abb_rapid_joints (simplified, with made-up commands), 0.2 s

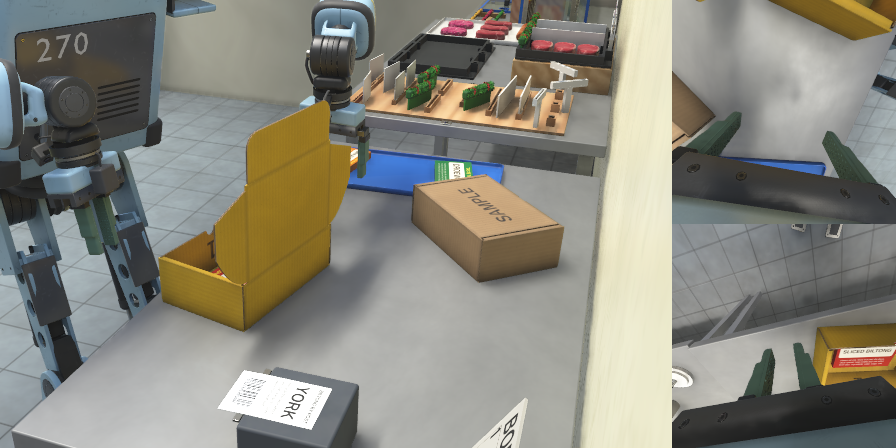R joints 92 48 -100 130 -121 78 -115, 365 -172 131, 20 4 -98, -37 93 -4, 26. L joints 100 62 -108 119 -102 76 -12, 375 308 121, -3 5 -100, -94 -33 2, 109. Torso joints 489. Base. Camera 1294 -691 659, -60 67 -44, 73 68 2
T_ROB_R: MoveAbsJ [91.6,48.0,-99.7,130.2,-120.9,77.7,-115.4], v10, fine, tool0;
T_ROB_R: g_MoveTo 26.2;
T_ROB_L: MoveAbsJ [100.5,61.8,-108.2,118.9,-102.3,75.7,-11.6], v10, fine, tool0;
T_ROB_L: g_MoveTo 108.7;
Set_torso [488.9];
Set_base [0.0,0.0,0.0];

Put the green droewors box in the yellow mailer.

T_ROB_L: MoveAbsJ [101.1,67.7,-108.4,112.7,-100.3,75.7,-20.4], v400, fine, tool0;
Set_base [0.0,-0.1,0.0];
